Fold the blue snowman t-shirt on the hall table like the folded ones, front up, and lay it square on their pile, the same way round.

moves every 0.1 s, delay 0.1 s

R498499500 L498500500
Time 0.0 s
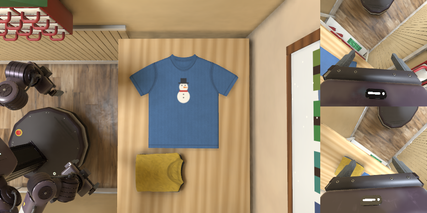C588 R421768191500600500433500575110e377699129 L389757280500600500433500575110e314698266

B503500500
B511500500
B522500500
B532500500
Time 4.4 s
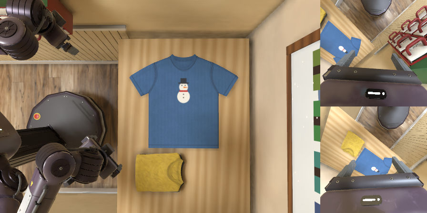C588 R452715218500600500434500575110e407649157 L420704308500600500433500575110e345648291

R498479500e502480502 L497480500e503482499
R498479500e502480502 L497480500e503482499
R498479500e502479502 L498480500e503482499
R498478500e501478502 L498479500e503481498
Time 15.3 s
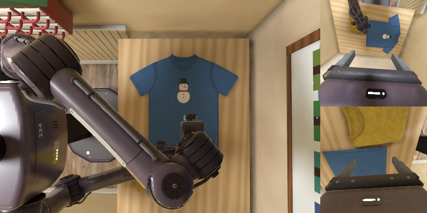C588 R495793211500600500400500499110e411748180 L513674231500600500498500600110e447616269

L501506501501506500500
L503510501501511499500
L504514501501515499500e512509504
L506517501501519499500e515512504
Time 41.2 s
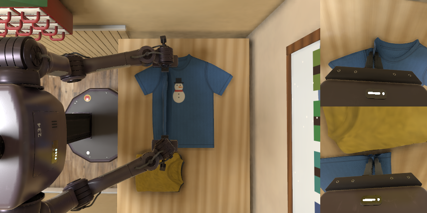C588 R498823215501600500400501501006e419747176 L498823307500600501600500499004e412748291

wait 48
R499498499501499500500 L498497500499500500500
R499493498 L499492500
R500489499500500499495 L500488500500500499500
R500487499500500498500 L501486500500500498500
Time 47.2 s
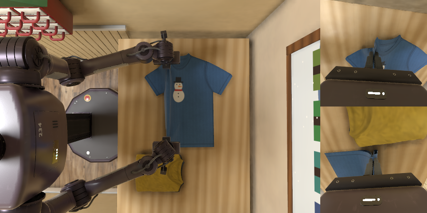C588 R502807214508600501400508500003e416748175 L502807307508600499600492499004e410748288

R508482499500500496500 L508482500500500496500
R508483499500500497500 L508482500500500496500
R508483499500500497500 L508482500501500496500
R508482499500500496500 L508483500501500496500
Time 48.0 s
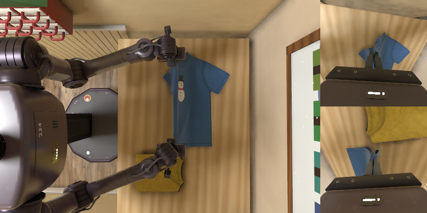C588 R510793214519598500402519500003e418747174 L510792307518598500598482499004e413748286

R508486499500500497500 L509486500500500496500
R508487499500500497500 L508486500
R507488499500500497500 L507488500500500497500
R507489499500500497500 L507489500500500497500
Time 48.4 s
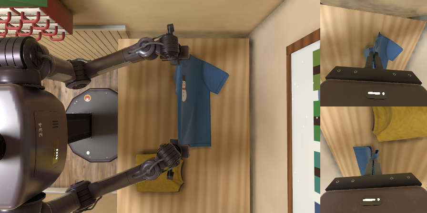C588 R514787214522597501403522500003e421747175 L514787307522598499598478499004e415747285

R507490499 L506490500500500498500
R506491499500500498500 L505491500500500498500
R503495500 L503495500
hold
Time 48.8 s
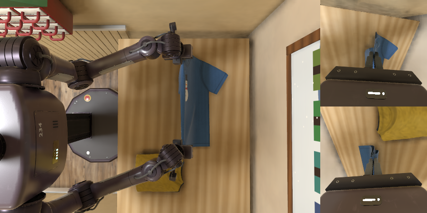C588 R517783214525597501403525500003e423746175 L517783307525597499597475499004e418747285

R499499499
hold
hold
hold
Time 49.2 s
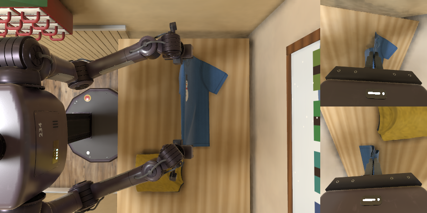C588 R517783214525597501403525500003e423746175 L518783307525597499597475499004e418747285

hold
R499499498
hold
hold
hold
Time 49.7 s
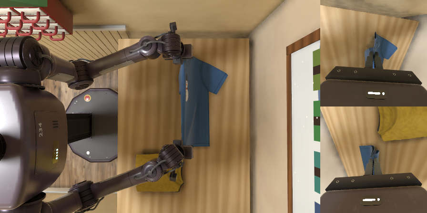C588 R517783213525597501403525500003e423746175 L518783307525597499597475499004e418747285

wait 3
R495501499499500499500 L496500499501500499500
R491502500 L492501499501500498500
R490503500500501498500 L490502500501500498500
R489504499500501498500 L490503500500500498500
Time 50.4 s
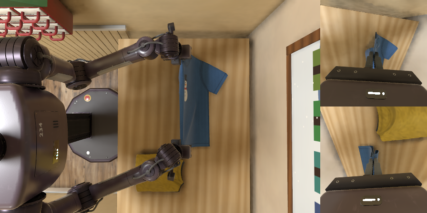C588 R515784214526596500404526500003e422746173 L516784307527596500596473499004e416747284

R489504499500500498500 L489504500500500498500
R489505499500500498500 L489505499500500498500
R490506499500500498500 L488506499500500498500
R488506499500500498500 L488506500501500497500
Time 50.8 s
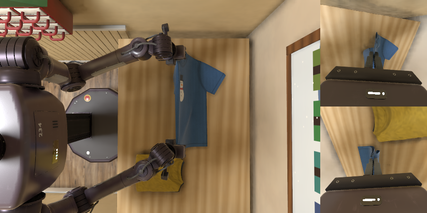C588 R511786214529596500404529501003e418747169 L511786307529596500596471499004e410748283

R487506499500500497500 L488506500501500497500
R487507500500500497500 L488506500500500497500
R487508500500500497500 L487508500500500497500
R488508499500500497500 L487508500500500497500
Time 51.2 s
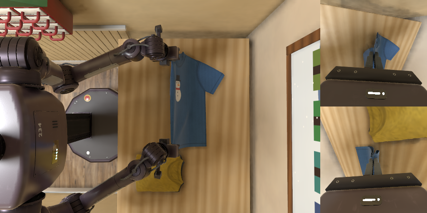C588 R505790214533594499406533501003e414747161 L506790307534594500594466499004e402748280

R487509499500500497500 L487509499500500497500
R487509499500500497500 L487509499500500497500
R487509499500500497500 L487509500500500497500e486498491
R486510500500499497500 L486510501500500497500
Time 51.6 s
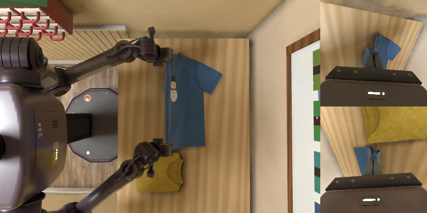C588 R500794213537593499407537501003e412746155 L501793307537593500593463499004e396748278

R486510500500500496500 L486510500500500496500
R487510500500500496500 L487510500501500496500e483497502
R487511499500500497500 L487510500501500496500e482497505
R487510500500500497500 L486511501500500496500e483497505
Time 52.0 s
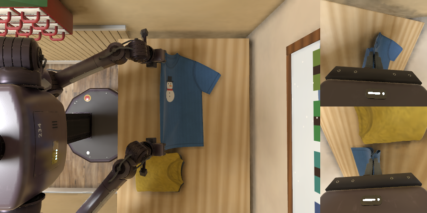C588 R494798214542591499409542501003e414742145 L495798307542591501591458499004e389747275

R486510500500500496500 L486511500499500496500e483497506
R486511500500500496500 L486510500500500496500
R486511500500500496500 L486510500500500496500
R487510499500500496500 L486510500500500496500
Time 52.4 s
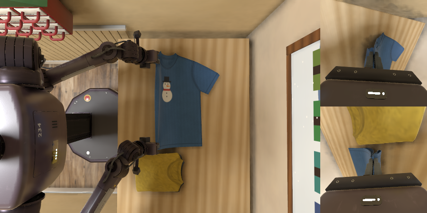C588 R489803214546589499411546501003e417738138 L489803307547589500589453499004e381745277

R487510499500500496500 L487511500500500496500
R487510500500500496500e509496497 L487511500500500496500
R487510500500500496500 L487510501500500495500e485495503
R487510500500500496500 L487509500500500495500e483494510
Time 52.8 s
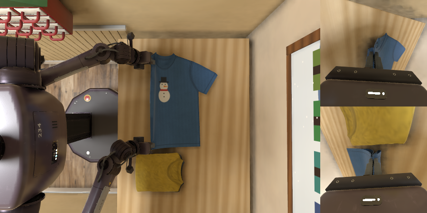C588 R483808214551586500414551501003e422735135 L484808307552586500586448499004e375743276

R488510500499500495500 L488509500500500496500e486494507
R488510500499500495500 L488509501500500496500
R488508500500500496500 L488509500500500496500
R488508500500500497500 L488509500500500496500
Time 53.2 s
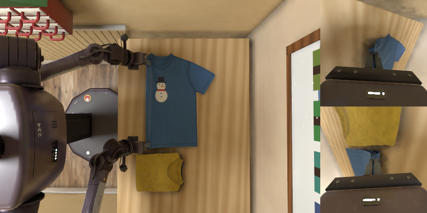C588 R478813214557582499418557501003e427734136 L479812308557582500582443499004e368740278

R488508500500500497500 L488508500501500496500
R488508500500500497500 L488507500501500497500
R489507500500500497500 L489506500500500497500
R490506500500500497500 L490506500500500497500
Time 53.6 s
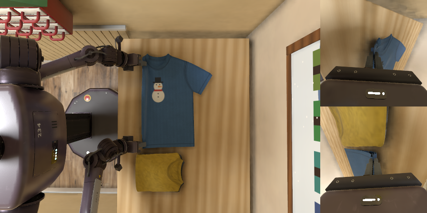C588 R473817214560580499420560501003e428735138 L474816307561579500579439499004e364738277

R490506500500500497500 L491506500
R491506500 L491506500500500498500
R491505500500500498500 L491505500500500497500
R492503500500500498500 L492504500
